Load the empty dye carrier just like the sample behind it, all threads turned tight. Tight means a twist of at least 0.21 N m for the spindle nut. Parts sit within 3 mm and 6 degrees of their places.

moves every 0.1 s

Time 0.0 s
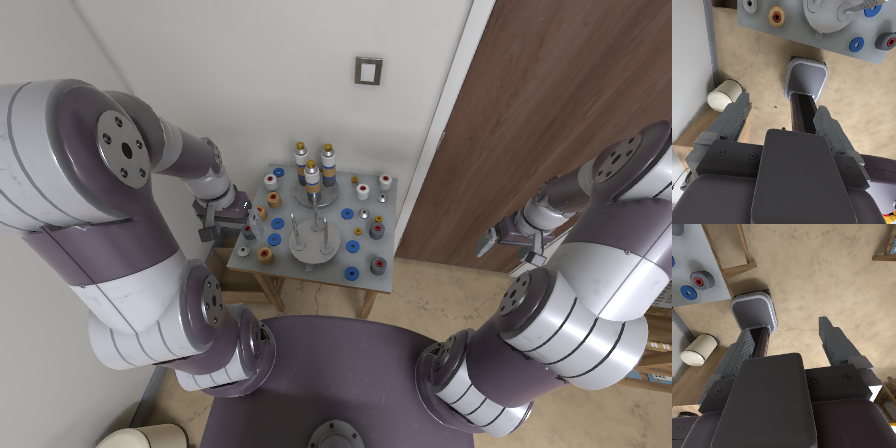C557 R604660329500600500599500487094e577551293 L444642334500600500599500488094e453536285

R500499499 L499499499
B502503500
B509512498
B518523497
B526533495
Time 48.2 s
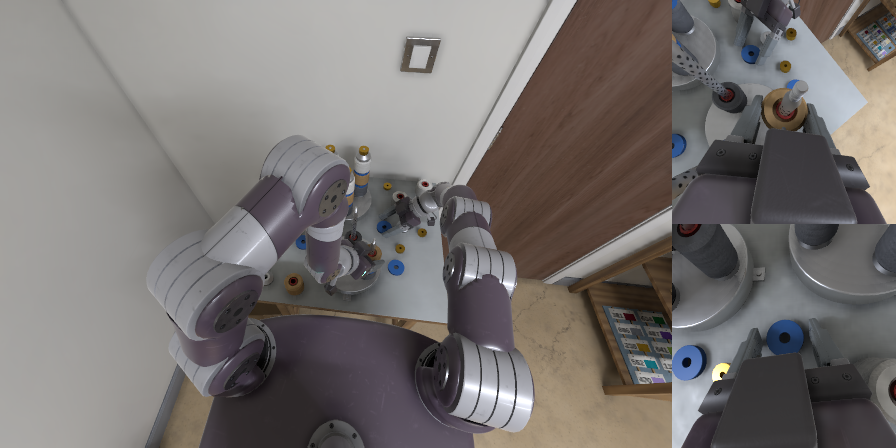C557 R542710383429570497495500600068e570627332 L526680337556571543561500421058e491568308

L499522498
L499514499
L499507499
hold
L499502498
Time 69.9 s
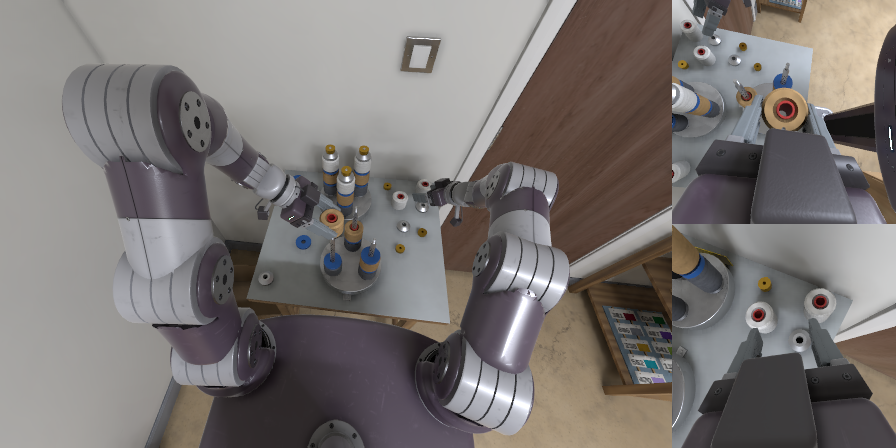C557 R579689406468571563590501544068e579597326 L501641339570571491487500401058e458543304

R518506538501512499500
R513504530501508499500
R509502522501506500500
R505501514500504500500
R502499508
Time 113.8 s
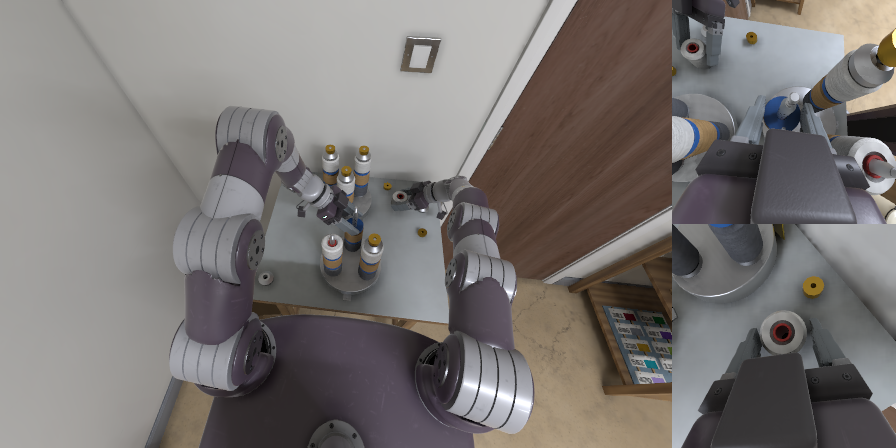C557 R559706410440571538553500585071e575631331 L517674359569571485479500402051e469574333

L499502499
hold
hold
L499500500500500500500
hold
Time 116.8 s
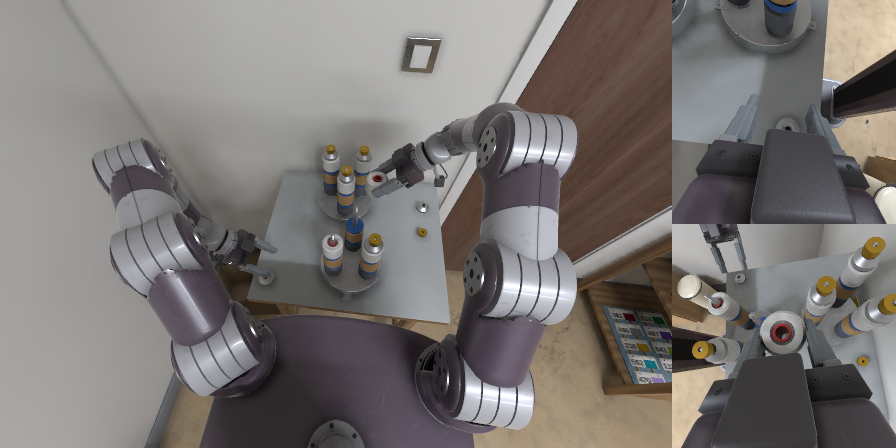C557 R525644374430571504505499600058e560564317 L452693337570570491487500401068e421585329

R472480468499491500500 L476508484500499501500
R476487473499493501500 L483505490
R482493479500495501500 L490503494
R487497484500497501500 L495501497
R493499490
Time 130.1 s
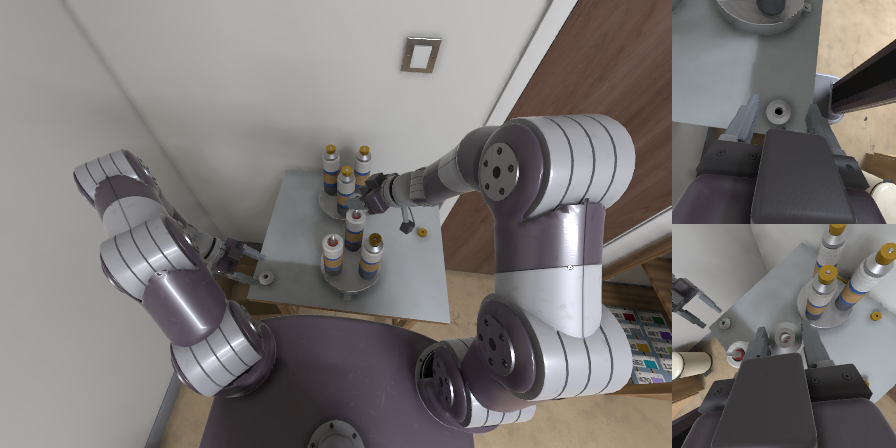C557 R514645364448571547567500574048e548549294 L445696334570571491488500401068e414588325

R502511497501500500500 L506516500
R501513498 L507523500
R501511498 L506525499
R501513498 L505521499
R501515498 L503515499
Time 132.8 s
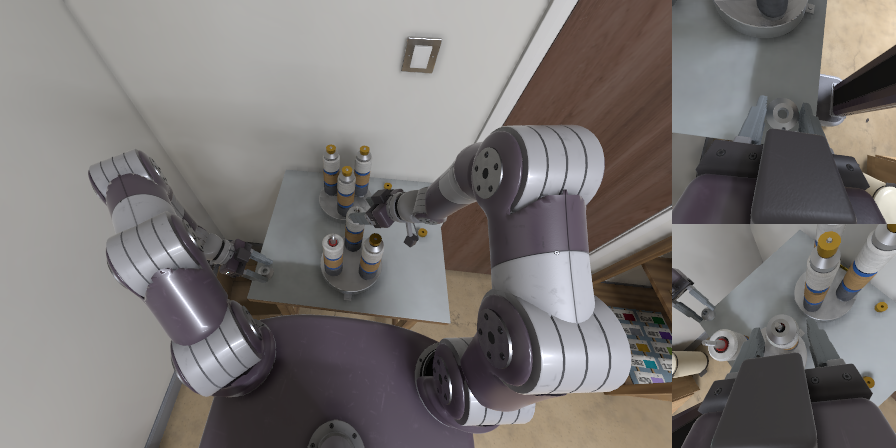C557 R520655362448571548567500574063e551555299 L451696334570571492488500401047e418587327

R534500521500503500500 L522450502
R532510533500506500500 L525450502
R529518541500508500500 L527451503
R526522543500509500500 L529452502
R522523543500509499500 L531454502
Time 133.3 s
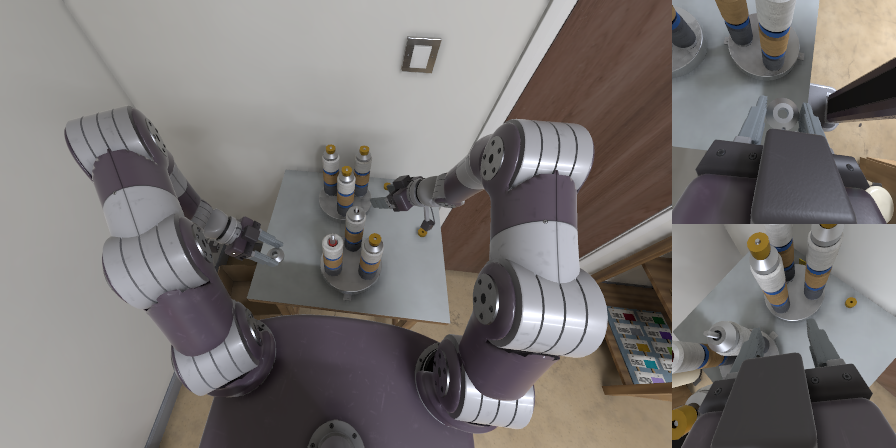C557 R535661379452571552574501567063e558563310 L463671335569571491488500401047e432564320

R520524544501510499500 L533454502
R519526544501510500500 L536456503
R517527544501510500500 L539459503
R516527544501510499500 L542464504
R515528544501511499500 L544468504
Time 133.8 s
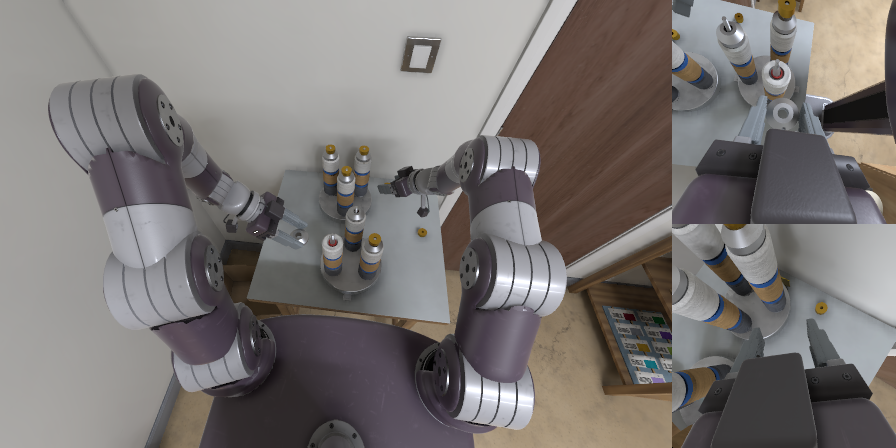C557 R545675403461571559584501554063e561581325 L483650337569571491488500401047e448548309

R514529543501510499500 L542477504
R512529542501509500500 L537487503
R510526537501508500500 L528496503
R508523531501506499500 L519502502
R505517522501504499500 L512503500
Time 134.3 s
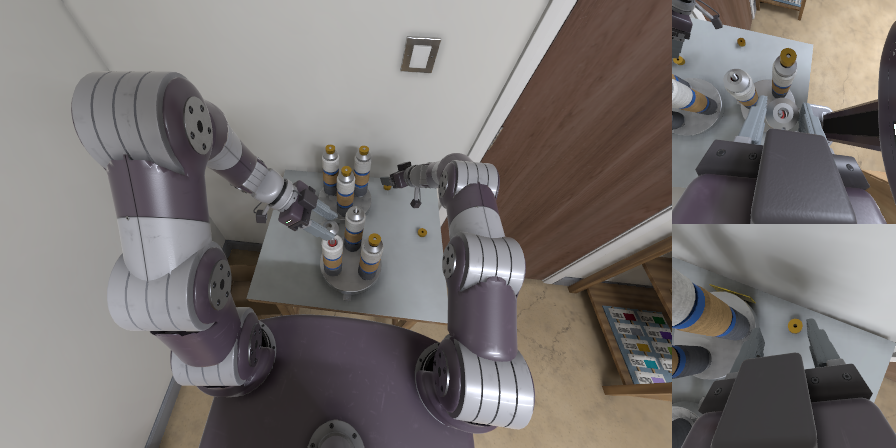C557 R552690423470571564591500542063e562604334 L500644338570571491487499401047e457546305

R503512514501503500500 L506501500
R501507508501502500500 L502500499
R500504504
R499502501
hold
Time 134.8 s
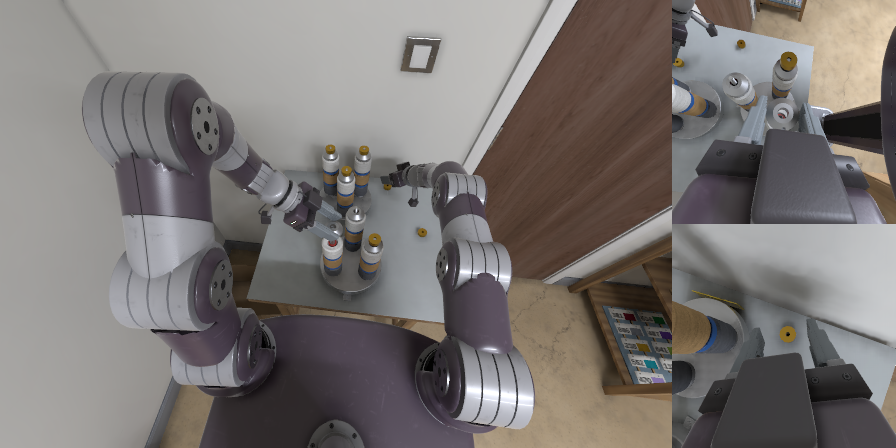C557 R553695428472571565592500539063e562612336 L501645338570571491487500401047e458546306

hold
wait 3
R499498498 L499499499
hold
hold
hold
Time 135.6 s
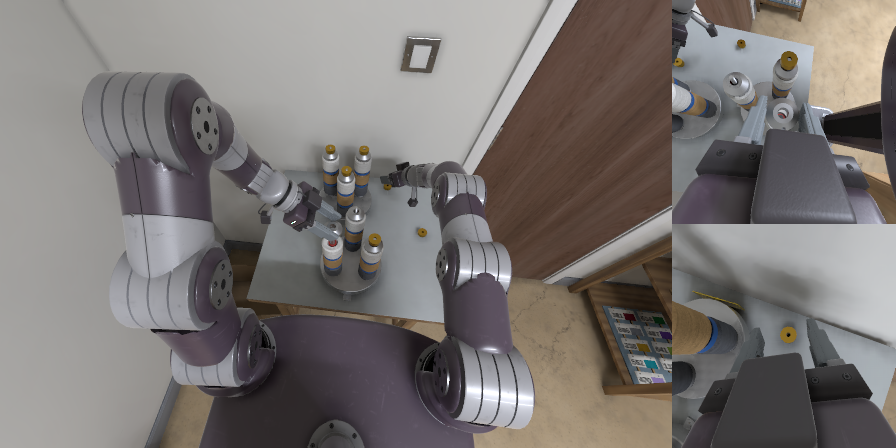C557 R552694428472571565592500539063e561611336 L501645339570571491487500401047e458546306

R498507501500500500483 L499505498
R498516503 L498510498
R497523505 L498512499
R497525505 L499511499
R498522503 L500513498
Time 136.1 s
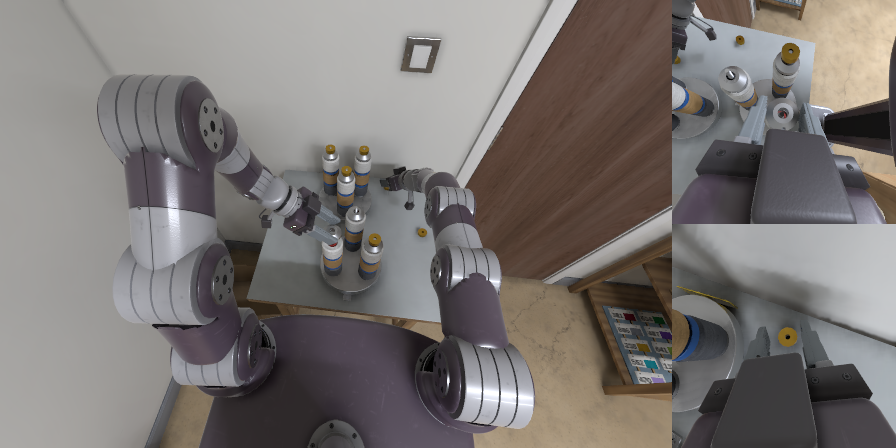C557 R551703430472571565592500539046e561624335 L501650338570571491487500401047e458549310

R499515501 L500516498
R499509500 L500517498
R499505499 L500516499
R500501499 L500511499
L499507499
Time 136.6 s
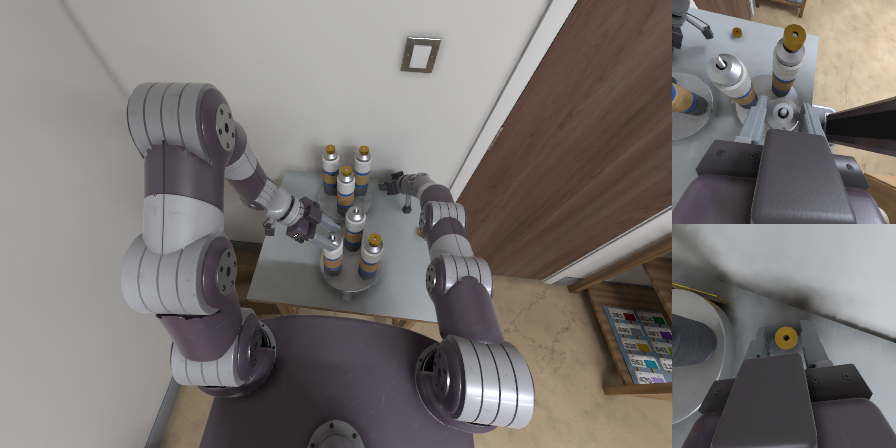C557 R551709431472571565592500539046e560633334 L501659338570571491487500401047e458554316

hold
hold
hold
L500499499
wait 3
R500499498500501500475 L500499499500500500515
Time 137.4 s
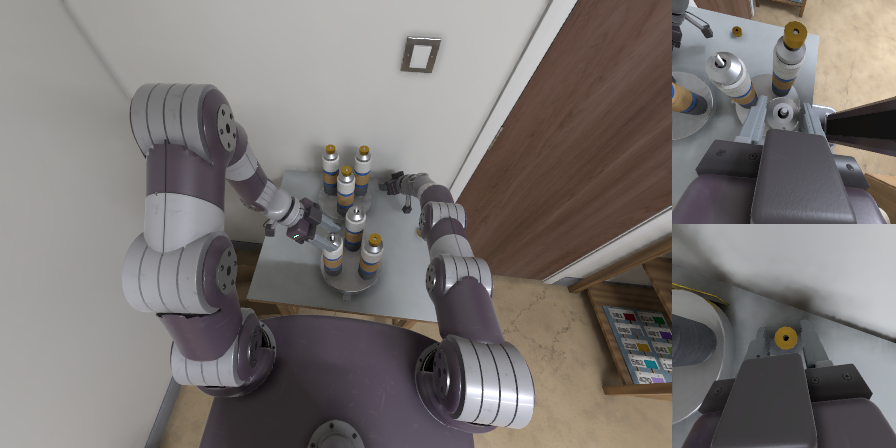C557 R551709431472571565592500539046e560633334 L501659338570571491487500401047e458555317

hold
hold
hold
R500498498
R500493497 L498500499
R500486494 L495500499
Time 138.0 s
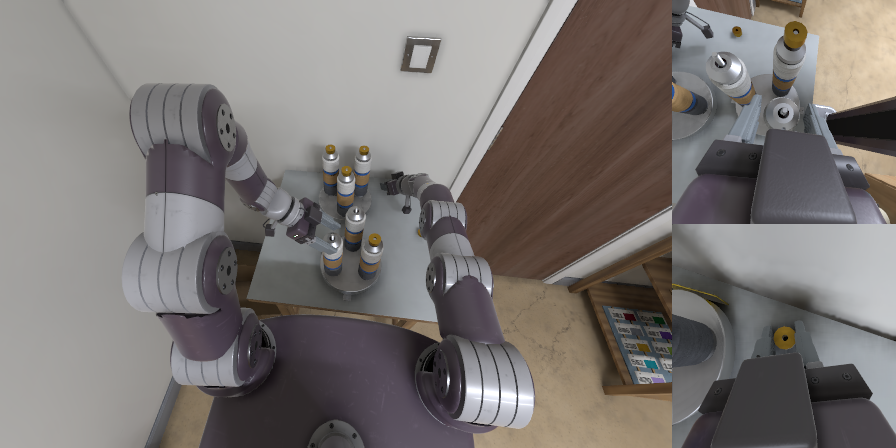C557 R551708431473571565592500538031e560631334 L501659338570571491487500401062e458555317

R499476489500499500500 L490500499
R498468484 L485500500
R495460477500498500500 L478499502
R491456472500497500500 L471499504501498500500
R487454469500497500500 L471500506501494500500
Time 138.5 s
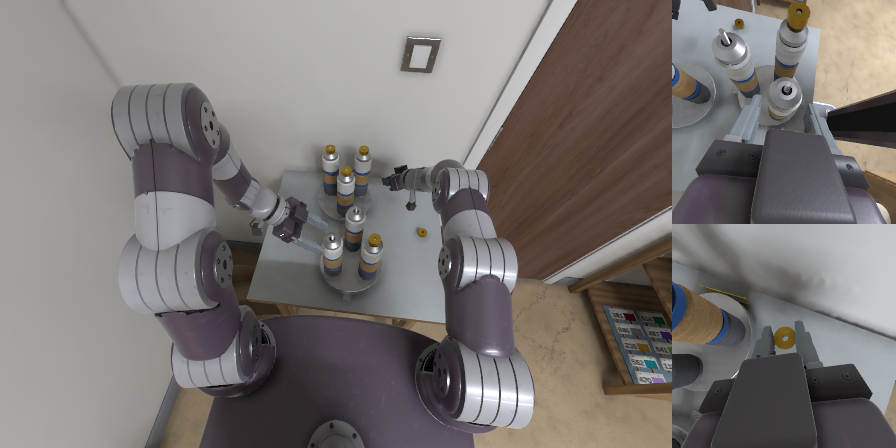C557 R549692422472570565592500540031e560604334 L491659340571570492489500401062e452555317

R484455467499497500500 L474502507500489501500
R482458466499496500500 L478503508500485501500
R481459465500496501500 L480504508500484500500
R479461465500496501500 L484505506500486500500
R478463465499496500500 L486506505500489501500
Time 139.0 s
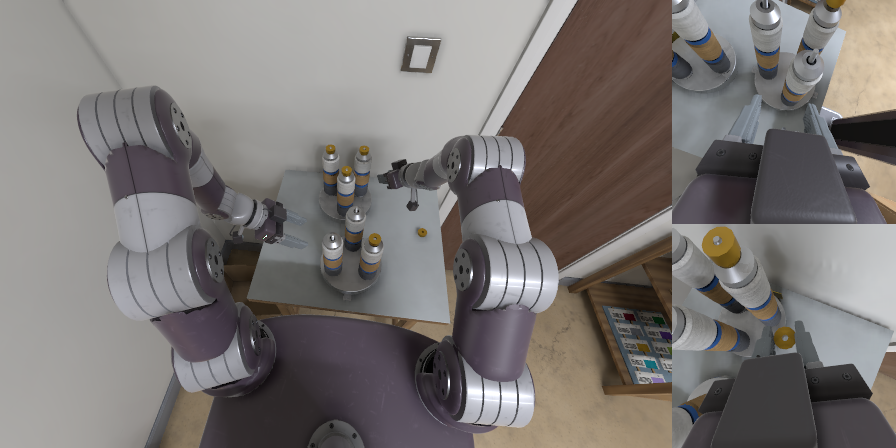C557 R540670405468570564589500545031e556577323 L480661345571570509513500401062e444556316

R477464463499496500500 L488506504500492501500
R475465462500496501500 L491505502500494500500
R474468461500496501500 L495503501
R473470460500496500500
R473473459500496500500
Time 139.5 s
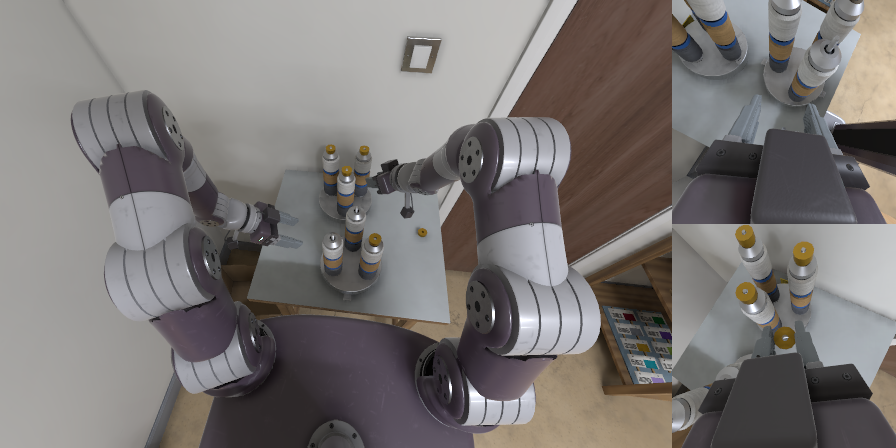C557 R528653386465571562587499550031e549558307 L476664347569571515522499402062e441558317

R473477457
R476483460499497501500
R479489466
R484494474
R489498481500498500500
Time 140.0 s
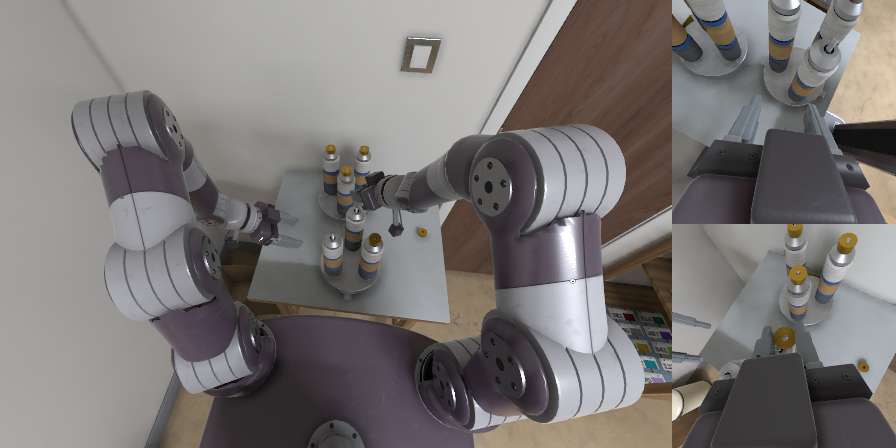C557 R516645367463571560585500553031e545550291 L476664347569571515522499402062e442558317

R494500488
R497499493
R498499496
hold
hold
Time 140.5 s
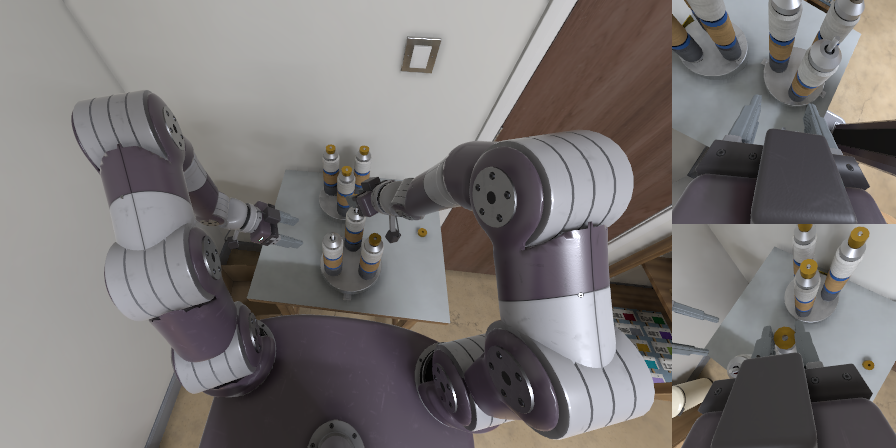C557 R514645364462571559584500554031e544549289 L476664347569571515522499402062e442558317

R501499499
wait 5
R501499499
hold
hold
R501503497
R501506496
R501505497
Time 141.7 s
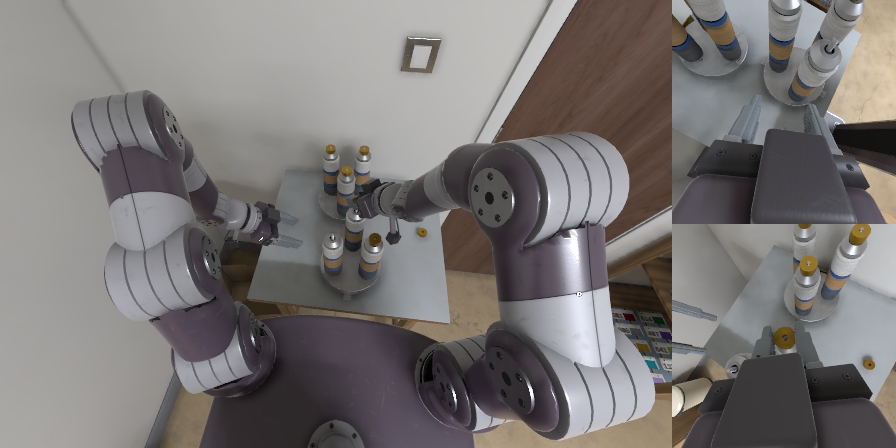C557 R514647364462571559584500554031e544550289 L476664347569571515522499402062e441558317

R501503498e500505499 Le500500501
R501502499
hold
R500500499
hold
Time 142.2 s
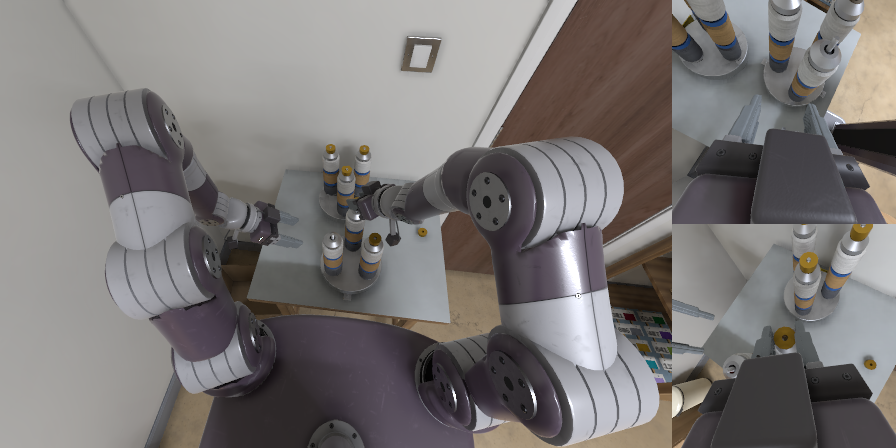C557 R514648364462571559584500554031e544551289 L476663347569571515522500402062e441557317

hold
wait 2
R500501498
R500502498
R500502499
R500501499
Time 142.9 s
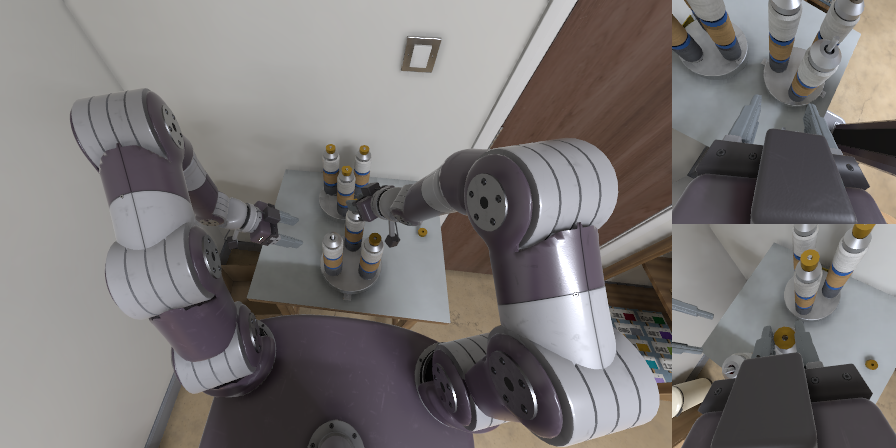C557 R514649364462571559584500554031e544552290 L476664347569571515522499402062e441557317

R500501499
R501501499
R501502498
R501503498
R500503499
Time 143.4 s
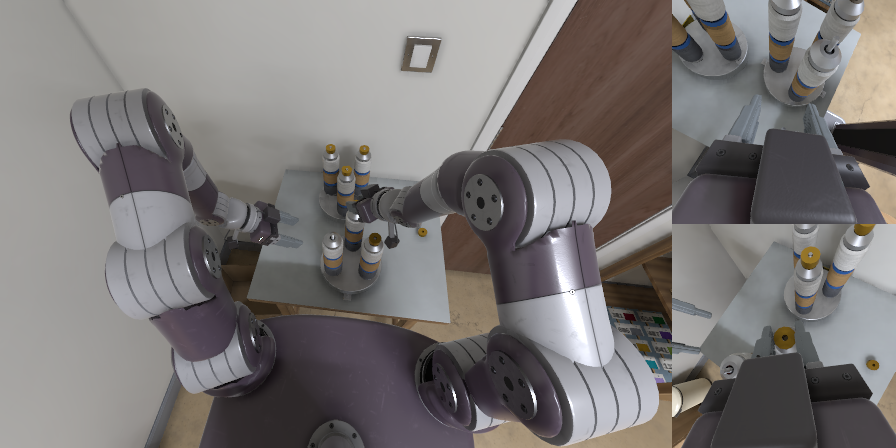C557 R514651363462571559584500554031e544553290 L476664347569571515522499402062e441557317

R500503499
R501504499
R501503499
hold
hold
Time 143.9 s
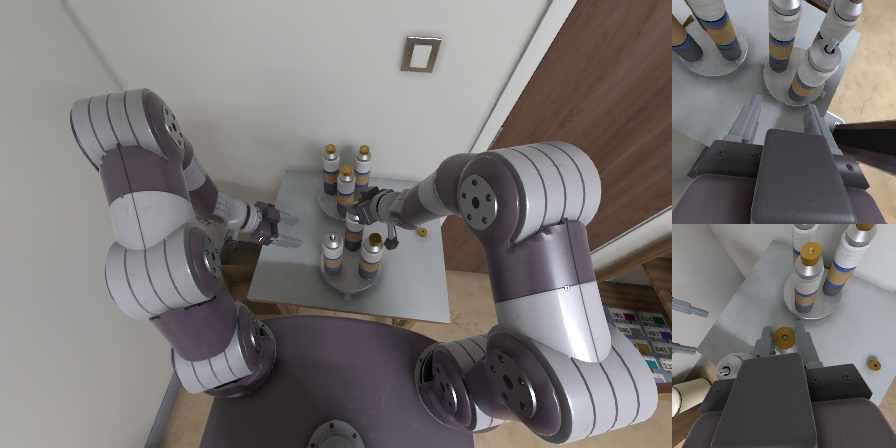C557 R514653364462571559584500554031e544554291 L476664347569571515522499402062e441557317

R500499499500500500515
hold
hold
R501500498
hold
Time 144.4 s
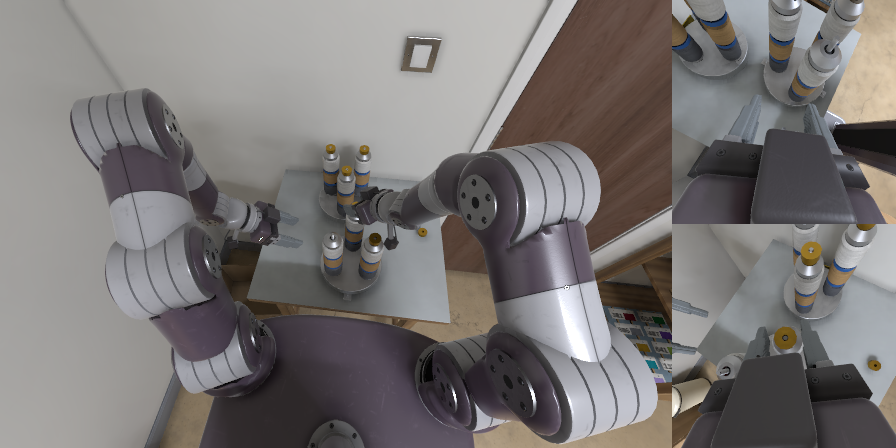C557 R514653363462571559584500554046e544554291 L476664347569571515522499402062e441557317

R502498496
R504497494
R509496490
R516497487
R526501486500499501500
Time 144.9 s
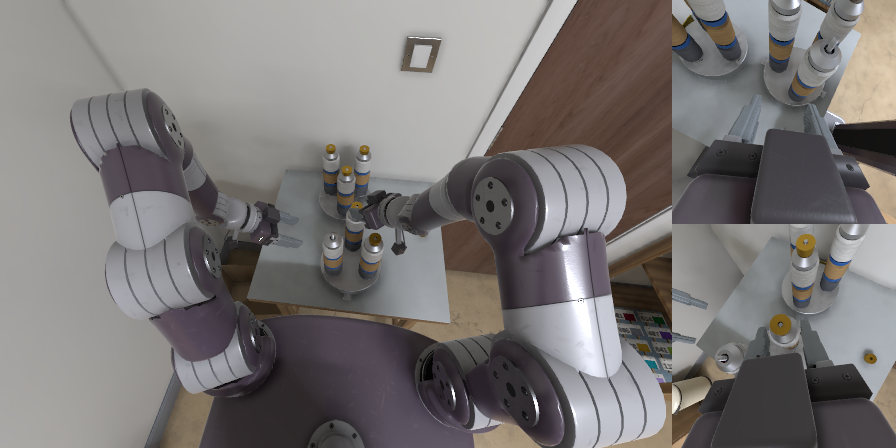C557 R519652359462571559584500555046e546553289 L476664347569571515522499402062e442557317

R534506488500498501500
R541514494500495500500 L501499499
R546521500500492500500
R547526506500490500500
R545528509500489500500
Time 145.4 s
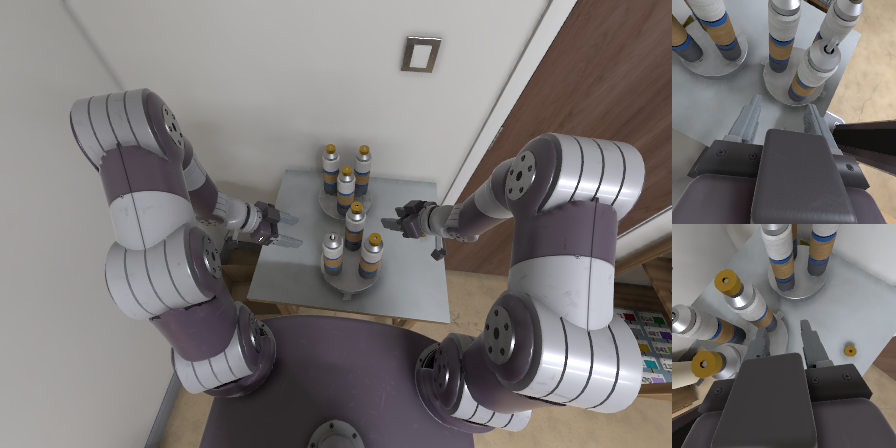C557 R541662359454570554576500565046e560557298 L476663347569571515522500402062e441557317

R543529512500488500500
R542530513500487500500
R540531515500487499500
R539532517500488499500
R538533518500488500500
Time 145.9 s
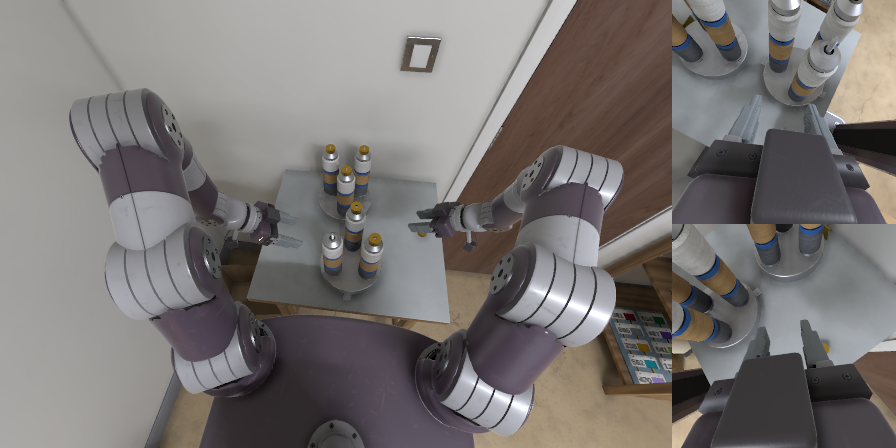C557 R561677366443571542560501580046e580575312 L475663347569571515522500402062e441557317

R536533518501489500500
R531530516501492499500
R524526513500494499500
R516519510500496499500
R510513507501498499500
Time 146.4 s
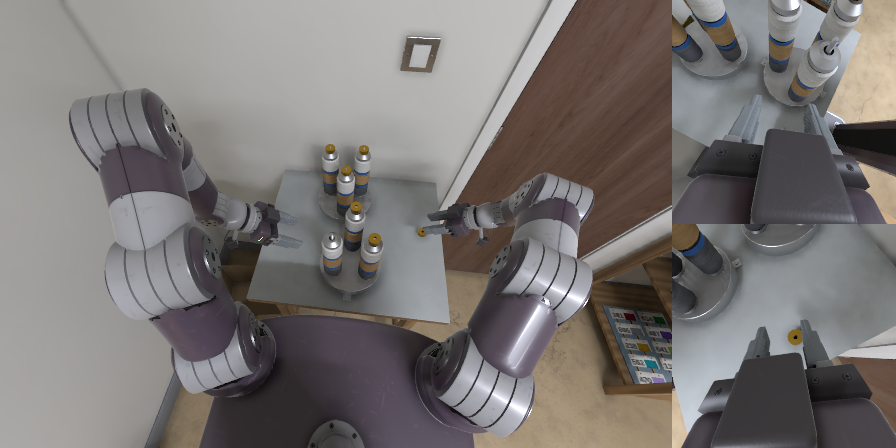C557 R576692374437570532546501589046e590596319 L475663346569571515522500402062e441557317

R505507505
R502504502
hold
hold
hold
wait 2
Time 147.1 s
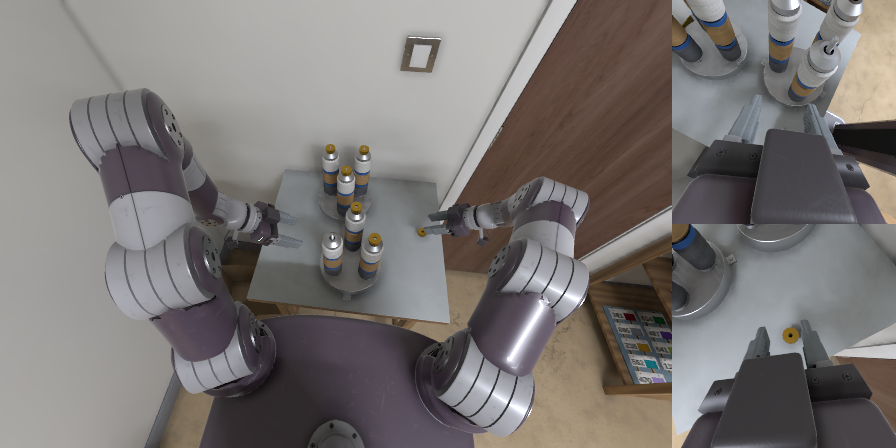C557 R577694375437571533546500589046e591599320 L475663346569571515522500402062e441557317

R498499500
hold
hold
hold
R498507501
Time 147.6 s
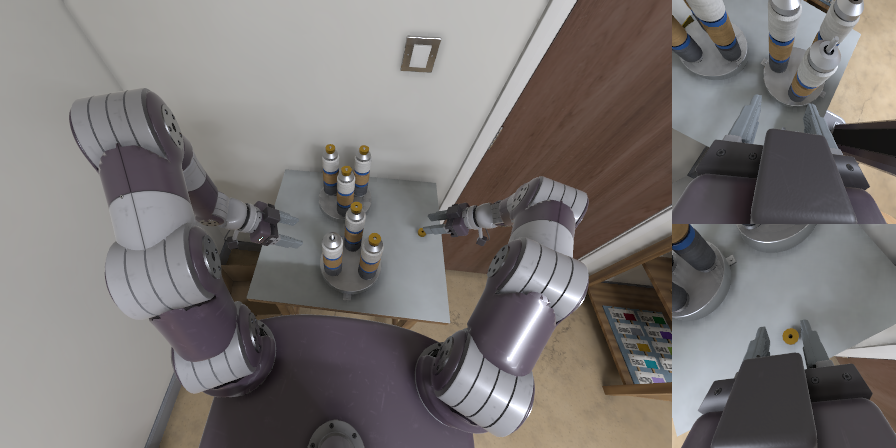C557 R577694375437571533546500589046e591599320 L475663346569571515522500402062e441557317

R496516503
R495524504
R495526504
R496522503
R498516501
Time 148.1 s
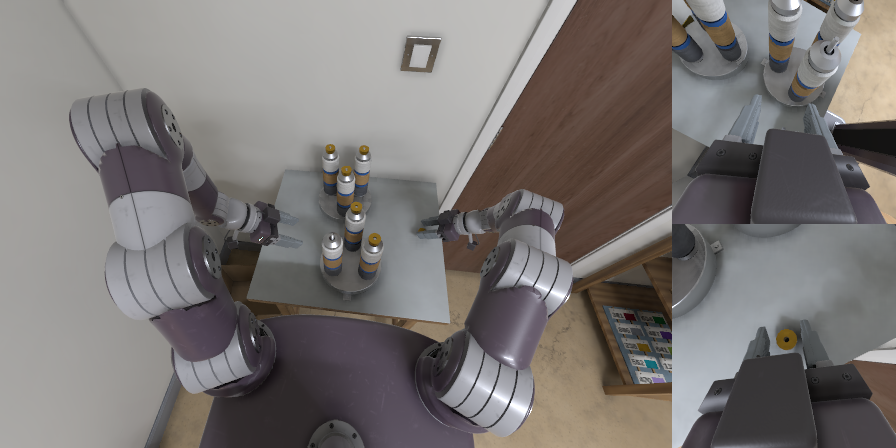C557 R575707377437570532546500589046e590610322 L475663346569571515522500402062e441557316

R499510500
R499505500
hold
R500500499
hold
hold
R499499499500500500474
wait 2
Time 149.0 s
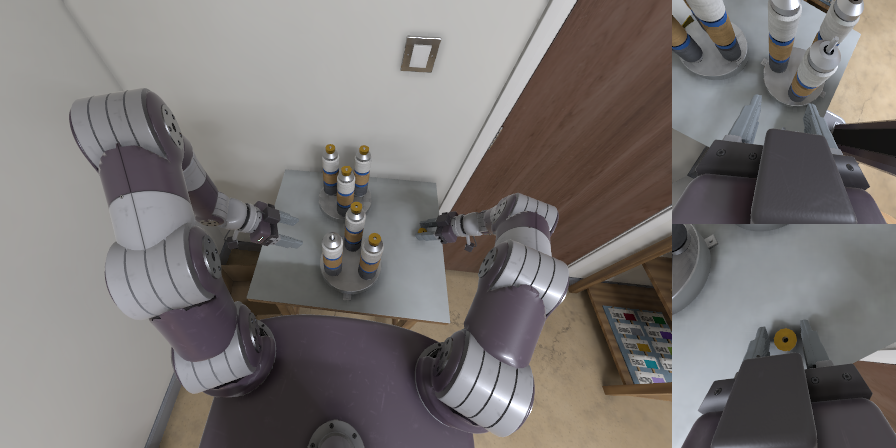C557 R575709378437571533546500589046e590614323 L475663346569571515522500402062e441557317

R500499499
hold
hold
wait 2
R500498499
R499492499
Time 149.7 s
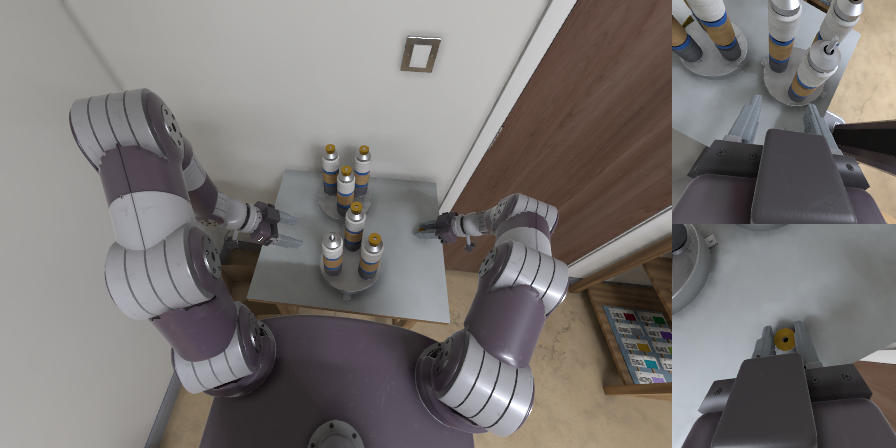C557 R575709377437571533546500589031e590613322 L475663346569571515522500402062e441557317

R498484498
R494474497
R489466494 L499499499501499500500
R483458492500499500500
R476453489 L499499498500500500500
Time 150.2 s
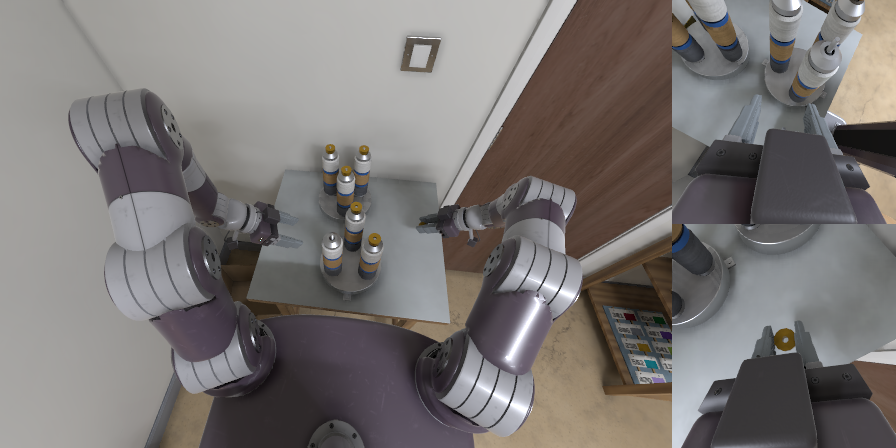C557 R571695375438571533546500589031e587598321 L475663346569571516522500403062e441557316

R471453487
R469455485
R467458484
R465460483
R463461482
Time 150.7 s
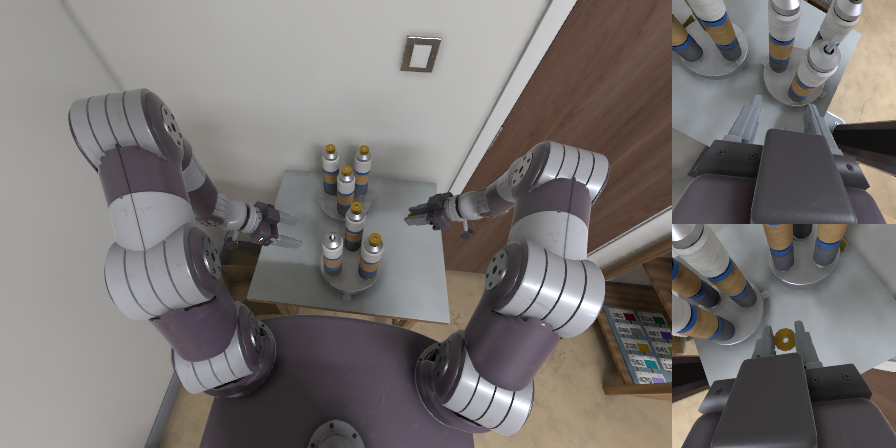C557 R554673368438571533546499589031e576574315 L475663346569571515522500402062e441557316

R462462482
R460464481
R459466481
R458469480
R457471479
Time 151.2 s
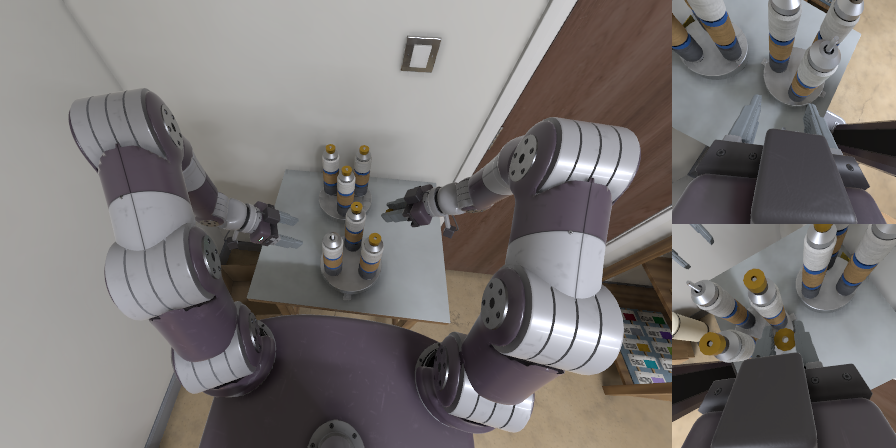C557 R534655359438571533546500589031e562556303 L476663346569571515522500402062e441557317

R456473478
R455476478
R453481477
R453486477
R458493480
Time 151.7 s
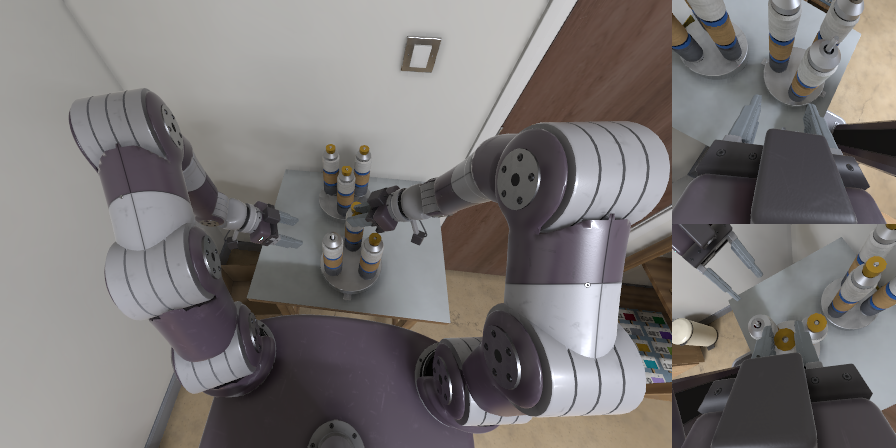C557 R509644348437571533546500589031e549547289 L476663347569571515522500402062e441557317

R466498483
R475502487500500500500e490503491 Le500500501
R483503491
R490502494 L501499499
R496500497
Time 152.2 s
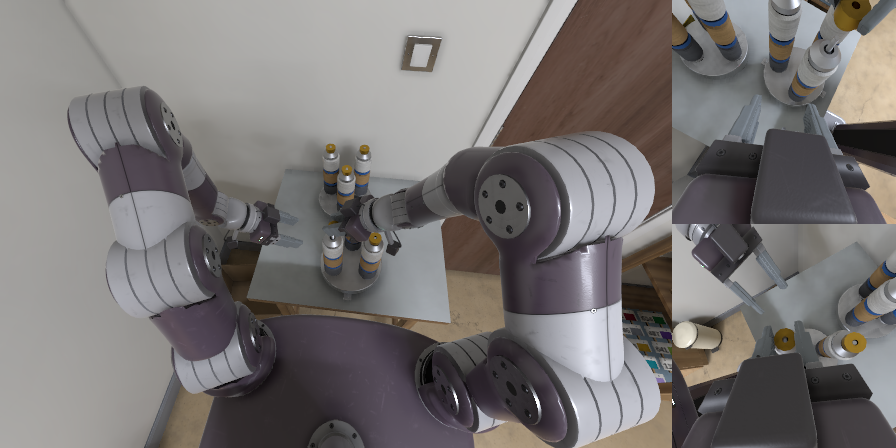C557 R497645342438571532546500589031e544547285 L476663347569571515522500402062e441556317

R499500498
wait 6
R501499498
hold
hold
hold
R500502498
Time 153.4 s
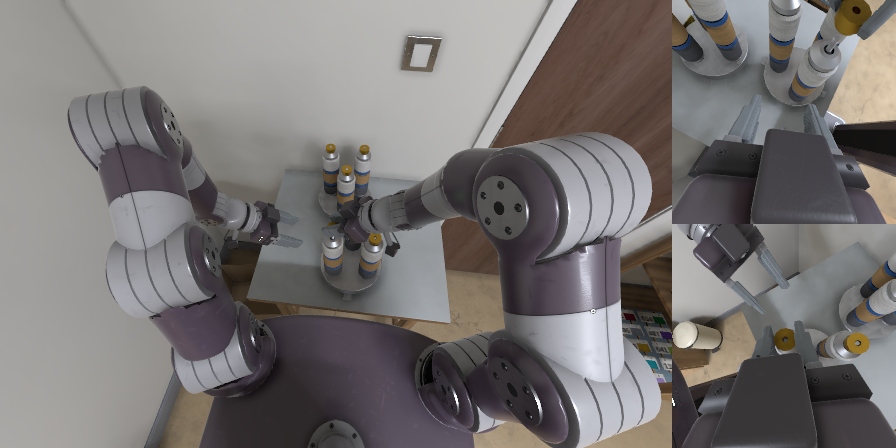C557 R497645342437571532546500589031e543547285 L476663347569571515522500402062e441556317

R500504498
R500505498
R500504498
R501502498
R501501499
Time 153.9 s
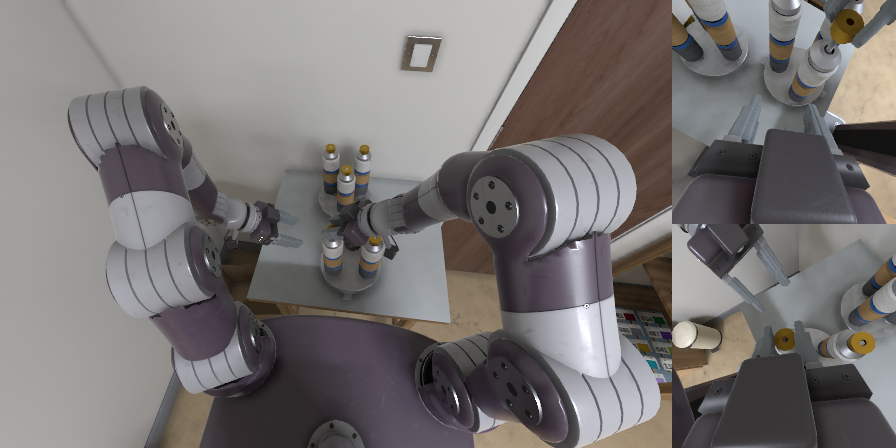C557 R496647342437571532546500589031e543549287 L476663347569571515522500402062e441556317

hold
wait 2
R500500498
R500501499
R500501499
R501501499
